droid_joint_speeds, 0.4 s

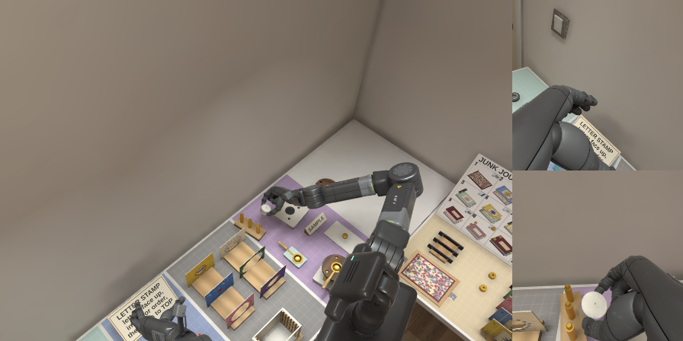R joints 6 83 -35 111 22 -27 114, 446 -403 935, 37 46 -81, 80 -59 3, 20, tips 15 23 124, 15 71 125, 6 45 63, -10 42 56, -22 42 51. L joints 41 35 -17 134 35 -96 103, 469 159 1199, 46 -69 -55, -79 -60 9, 96, tips 15 12 123, 21 -106 124, 4 -106 125, -13 -107 122, -28 -104 102. Torso joints 378. Base. Camera 40 435 2336, 30 -55 -78, -87 -49 1

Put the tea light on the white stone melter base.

[-0.11, 0.27, -0.10, -0.08, 0.20, -0.30, -0.12, 0.95, 0.000, 0.000, 0.000, 0.000, 0.000, 0.000, 0.000, 0.000, 0.000, 0.000, 0.000, 0.000, 0.000, 0.000, 0.000, 0.00, 0.00, 0.00, 0.00, 0.00, 0.00, 0.00, 0.00, 0.000, 0.000, 0.000, 0.000, 0.000, 0.000, 0.000, 0.000, 0.000, 0.000, 0.000, 0.000, 0.000, 0.000, 0.000, 0.000, 0.000, 0.000, 0.000]
